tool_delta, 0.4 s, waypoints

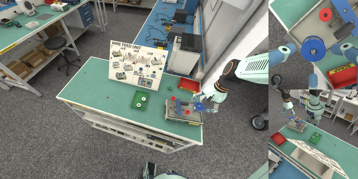R 380 535 284, 0 100 1, -17 -1 98, 68, tips 0 -42 147, 36 21 146, -36 21 146. Base. Camera 1525, 0 82 58, 100 0 0

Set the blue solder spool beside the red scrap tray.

R499501543500500500501t500500500i500500500m500500500
